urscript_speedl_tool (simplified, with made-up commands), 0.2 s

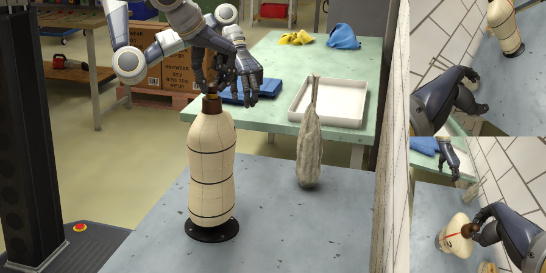R 15 314 1013, 1 100 1, 84 -1 54, 18, tips 14 29 124, 24 63 125, 6 62 125, -10 43 56, -22 42 51. L 103 449 1321, 4 100 -7, -42 9 90, 66, tips 15 -6 124, 24 -87 126, 6 -87 125, -10 -40 66, -21 -39 60. Base. Camera 659, 0 39 92, 100 0 0

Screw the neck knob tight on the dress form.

right: speedl(in_tool([0.001, 0.002, -0.002, 0.00, 0.01, -0.35]), a=5)
right: rq_move(194)
right: set_thumb([-0.002, -0.016, 0.001])
right: set_index([-0.001, 0.013, 0.001])
right: set_middle([0.000, 0.012, 0.001])
right: set_ring([0.000, 0.000, 0.000])
right: set_little([0.000, 0.000, 0.000])
left: speedl(in_tool([0.000, 0.000, 0.000, 0.00, 0.00, 0.00]), a=5)
left: rq_move(79)
left: set_thumb([0.000, 0.000, 0.000])
left: set_index([0.000, 0.000, 0.000])
left: set_middle([0.000, 0.000, 0.000])
left: set_ring([0.000, 0.000, 0.000])
left: set_little([0.000, 0.000, 0.000])
set_base([0.000, 0.000, 0.00])
